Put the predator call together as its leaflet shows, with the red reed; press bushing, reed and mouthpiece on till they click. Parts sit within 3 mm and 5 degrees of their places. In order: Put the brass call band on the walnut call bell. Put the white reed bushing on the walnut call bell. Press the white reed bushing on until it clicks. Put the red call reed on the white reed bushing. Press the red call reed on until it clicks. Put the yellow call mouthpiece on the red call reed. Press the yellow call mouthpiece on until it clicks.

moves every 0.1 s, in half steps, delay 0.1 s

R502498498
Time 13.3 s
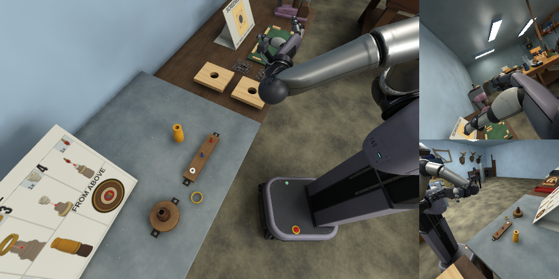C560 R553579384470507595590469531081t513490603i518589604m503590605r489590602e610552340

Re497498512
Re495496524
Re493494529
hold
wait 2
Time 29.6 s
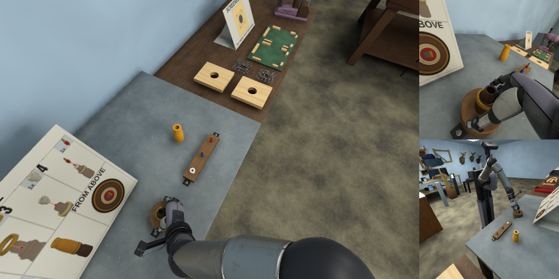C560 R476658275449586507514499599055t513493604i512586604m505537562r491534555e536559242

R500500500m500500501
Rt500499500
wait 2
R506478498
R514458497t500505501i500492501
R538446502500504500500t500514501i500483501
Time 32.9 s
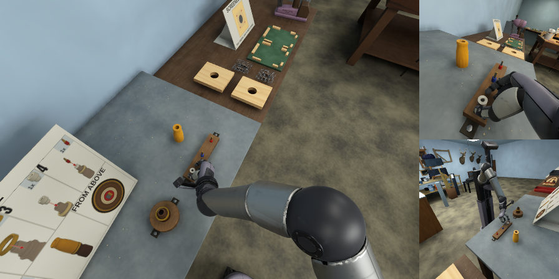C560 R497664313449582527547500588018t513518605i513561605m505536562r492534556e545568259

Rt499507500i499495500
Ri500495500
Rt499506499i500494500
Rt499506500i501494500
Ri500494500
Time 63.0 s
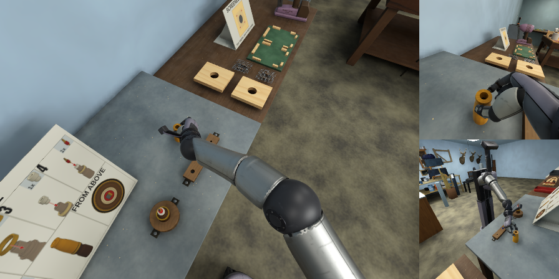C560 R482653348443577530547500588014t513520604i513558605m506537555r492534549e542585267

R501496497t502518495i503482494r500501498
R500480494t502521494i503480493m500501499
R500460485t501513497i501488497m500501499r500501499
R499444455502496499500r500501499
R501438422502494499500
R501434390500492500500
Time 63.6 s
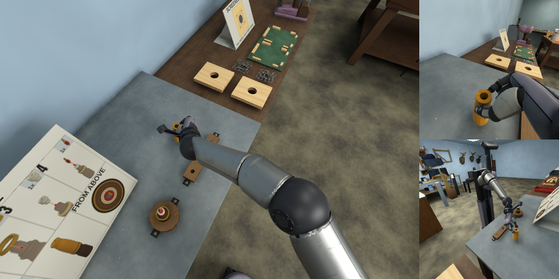C560 R482649346443577530546500589015t513520604i512558605m506538553r492536547e543581266

R503432374500492500500t501515496i502485496
R503432365500492500500t501518495i503482495
R502432361500492500500t502521494i504480493
R504432360500490500500t502524492i504477491e531412427
R503430358500490500500t503526491i504475490e534418424
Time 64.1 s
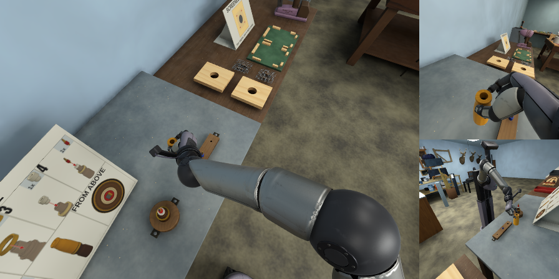C560 R482636322441576527541500591015t513520604i513557605m506538553r492536547e548562256

R503432358499490498500t503527490i504474489
R501432359499490498500
R501432359499490498500
R501432359500490500500
R501436359500492500500
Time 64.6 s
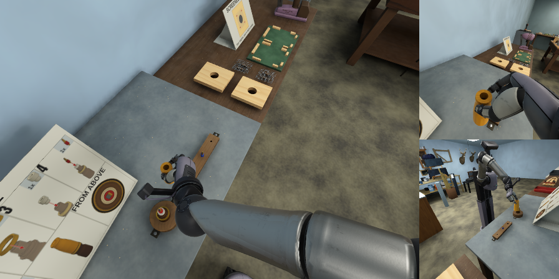C560 R482624296440577523535500594014t513520604i512557605m506538553r492536547e555547241

R500446366500492500500
R500478394499494498500
R499508429
R499522461497496499500
Rt502520494i504481494m500500499
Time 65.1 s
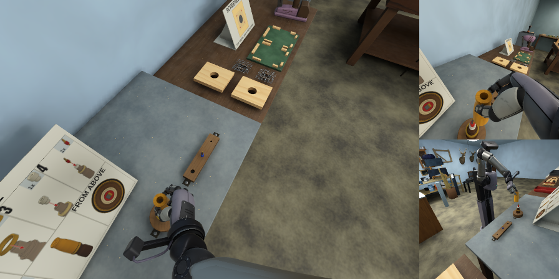C560 R482617275439577521531499595014t513521604i512557605m506538553r492536547e560541230

Rt501512497i502489497
hold
hold
hold
R490500502
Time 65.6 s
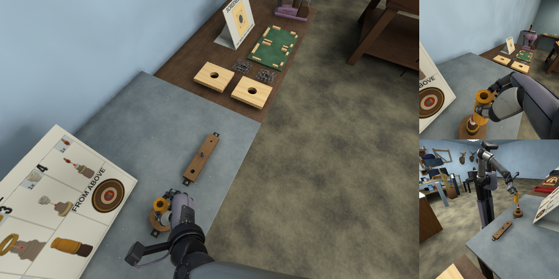C560 R482619274439577519530500595015t513520604i513558605m506538552r492536547e560541229

R481500506503500501500
R473504507
R473508507
R480512504
R488516503
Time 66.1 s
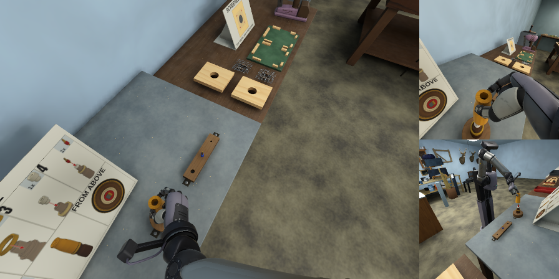C560 R479620275439576520530500595015t513520604i513558605m506538552r492536547e557542230

R496524500
R497532499
R499544498
R499550498
R501552497
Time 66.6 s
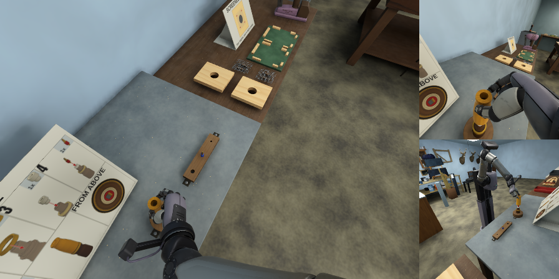C560 R477626276439576520530499595015t513520604i513558605m506538552r492536547e552544231

R501550497
R501546497
R501540497t501509498i502490498
R501526497t500503499i500497499
R501516497t500499500i500501500
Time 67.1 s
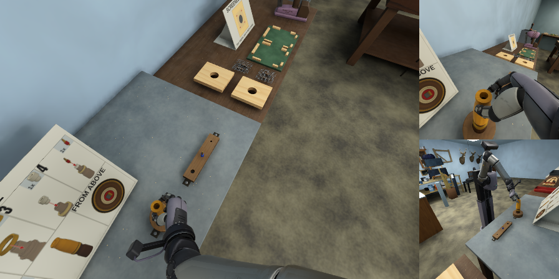C560 R477635276438576520530499595015t514520604i513558605m506538552r492536547e546547233

Rt499498500i499502500
Rt499497500i500503500
Rt499496500i500504500
Rt499496500i500504500
hold
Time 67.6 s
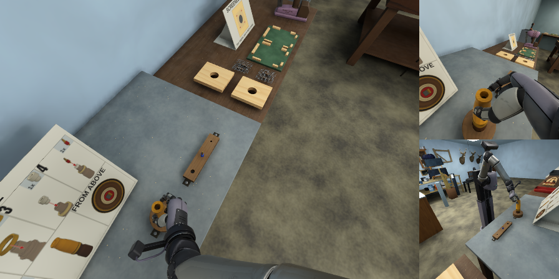C560 R478636275438576520530499595021t513516604i513562605m506538552r492536547e545548233

Rt500499500i500501500m500499504r500499503
Rm500499505r500498505
Rr500498506
Rm500500505r500499505
Rm500500505r500500504
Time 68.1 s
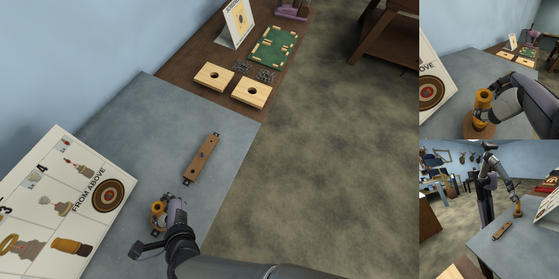C560 R478636276438576520530499595023t513514604i513564605m506537556r492534551e545548233

Rm500500505
hold
R499496498
R501484497
R501468497
R501460497
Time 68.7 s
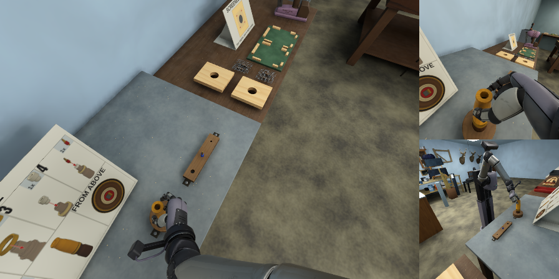C560 R478636276439576520530499595023t513514604i513564605m506537562r492534555e545548233

R501460497
R501470497
hold
hold
Rt500504500i500496500
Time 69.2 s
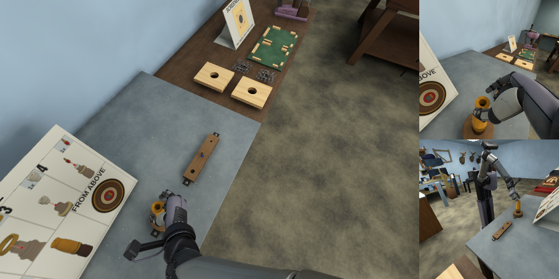C560 R478630275439576520530499595023t513514604i513564605m506537562r492534555e549545232

Rt500512500i500488500
hold
Ri500494500
Rt500504499i500495499m500500499
Rt500501500i500497500m499500500
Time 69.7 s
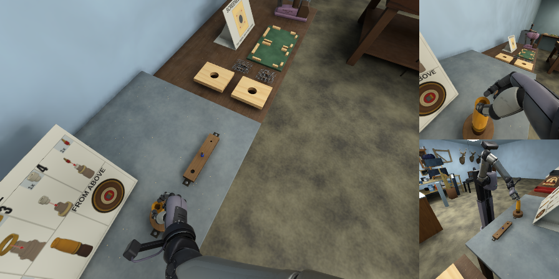C560 R478630275438576520530499595007t513525604i513553605m506537562r492534555e550545232

Rt500499500i500499500
Rt500502499i500496499r500500499
Rt500501500i500499500r500499500
Rt500502500i500497500r499500500
Rt500505499i501494498m501500498r500500499
Rt500501500i500501500m501500500r500500501
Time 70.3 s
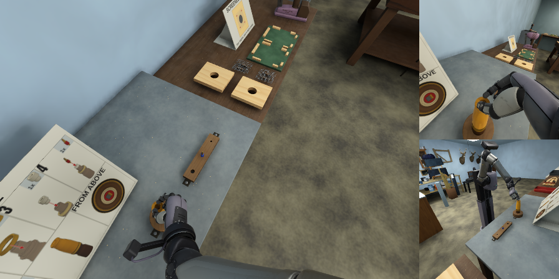C560 R478630275438576520530499595003t513527604i513549605m505536562r491534555e550545232

R499500498t500500501
R499508498m500500501r500500501
R499516498e486506497
R499520498
R499520498499500498500
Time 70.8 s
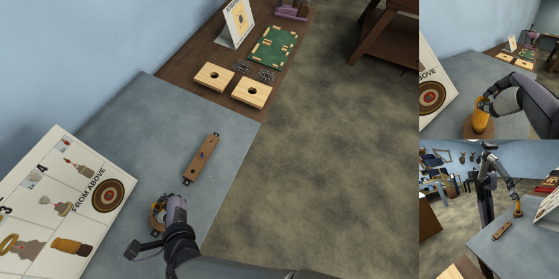C560 R478631275438576520530499595003t514528605i513550605m506537562r492534556e549546232

R499522498t498500500
R497524499t497500500
R496526500
R496526500t496501499i499501501
R496522500t495501499
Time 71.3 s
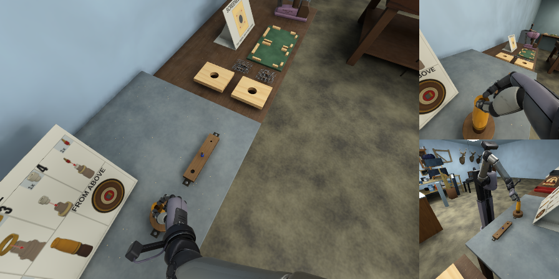C560 R478633275438576520530499595003t515528605i514550605m505537562r492534556e547547232

R497520499
Rt494501499
Ri498502500
hold
R496520500497500497500t494501500
Rt494500500i498502501
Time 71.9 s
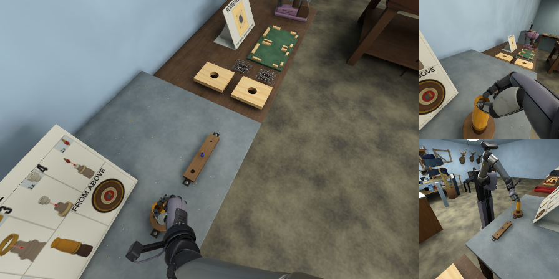C560 R478633275438576521531499595003t514528604i513550605m505537562r492534556e546547232

R496520500t497502500i500498500
Rt499506498i501493498m500500498r500500498
R496516500t499508497i501492497
R499496498t499500500i500501500
R510468494t498481502i499520502m500500501r500500501
R543444483t498468502i498533502
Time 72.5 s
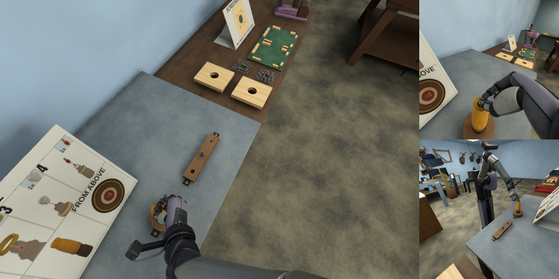C560 R478633276439576520531499595000t515533603i514545603m505537560r492534554e547547232

R574428474t499470500i499529500m500500502
R585436470t500481499
R578452473e610484537
R560464478e617520608
R551470482e621556656
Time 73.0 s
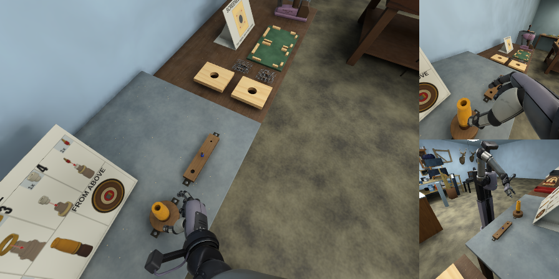C560 R490622271439577520531500595046t513499604i512579605m505537562r492534555e562540229

R548470485e614580659
R552468483e600596641
R549468482e583596613
R535476486e556572574
Re530544542
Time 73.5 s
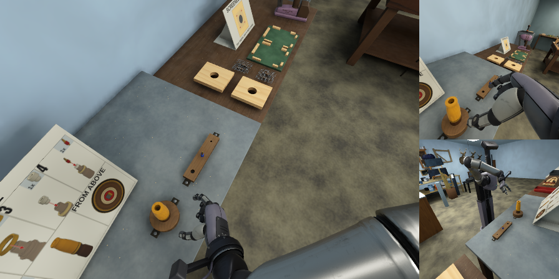C560 R500616268439577519530500595047t513499604i513579605m505537562r492534555e583553256

R507494497
hold
hold
hold
hold
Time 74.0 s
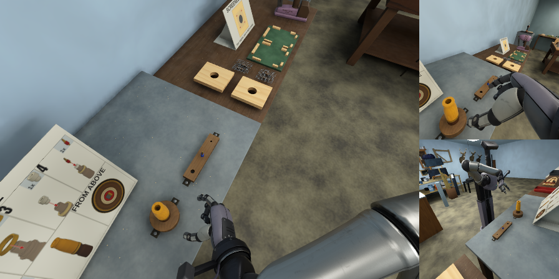C560 R501615268439577520530500595047t513499604i513579605m505537562r492534555e587559261

hold
hold
hold
hold
hold
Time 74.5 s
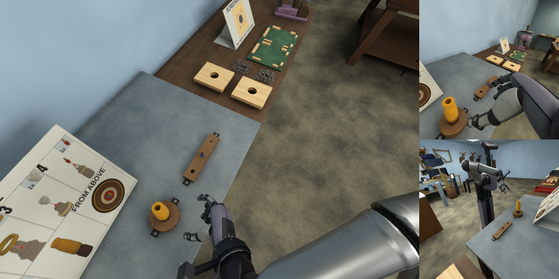C560 R501615268439577520531500595047t513499604i513579605m505537562r492534555e587559261

done
